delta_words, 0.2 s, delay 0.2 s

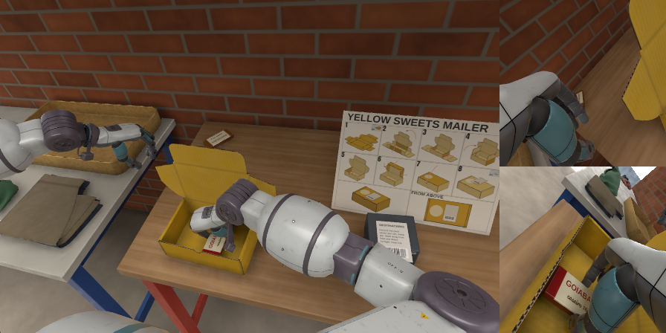R -198 802 545, 7 98 20, -95 0 32, 31, tips 21 21 153, 23 90 154, 9 55 79. L -413 651 746, 12 99 12, -70 17 -69, 30, tips 21 -33 153, 30 -83 155, 6 -83 155. Base. Camera 835, -9 69 71, 99 12 0

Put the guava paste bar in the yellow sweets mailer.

R right 1 down 12 away 1 tipaway 0 close 13t500503500i500498499m500501499 L down 1 tipaway 0 open 1t500500500i500501500m500500500 B500500500
